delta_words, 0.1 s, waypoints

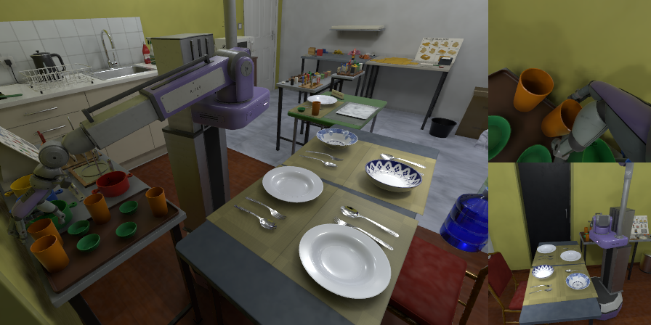R -608 527 496, 0 100 0, -66 0 -75, 78, tips 15 1 122, 24 94 122, 6 94 123, -8 31 78, -18 32 70. Base. Camera 609, -1 53 85, 100 3 0

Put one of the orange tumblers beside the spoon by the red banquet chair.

R right 1 up 1 tipaway 0 close 4t500503500i500497501m500496500r500500499l501500500 B500500500
